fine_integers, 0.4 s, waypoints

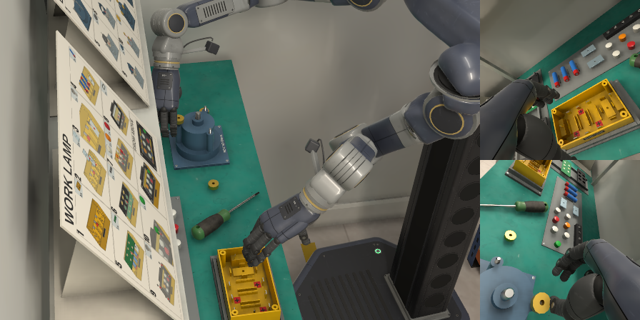R 542 -197 887, 0 0 -100, 34 94 0, 27, tips 11 27 124, 23 69 125, 6 69 125, -10 40 66, -21 39 59. L 426 247 939, 0 0 -100, -100 0 0, 96, tips 15 12 123, 21 -106 124, 4 -106 125, -13 -107 122, -28 -104 102. Base. Camera 794 1168 2146, -21 -68 -70, -96 27 3
54202,-19717,88737,5447,30918,-14,2724,1129,2686,12415,2350,6921,12512,630,6898,12510,-953,4031,6566,-2128,3928,5933,42593,24666,93909,22202,-22203,8,9600,1506,1202,12308,2110,-10567,12423,401,-10621,12530,-1253,-10688,12155,-2814,-10438,10222,0,0,0

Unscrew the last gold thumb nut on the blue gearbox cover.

52498,-18806,88691,5475,30949,2,2831,1935,2508,12429,2335,6854,12506,603,6857,12511,-961,3973,6530,-2109,3928,5936,42566,24728,93904,22200,-22201,21,9600,1506,1202,12308,2110,-10567,12423,401,-10621,12530,-1253,-10688,12155,-2814,-10438,10222,2,3,1
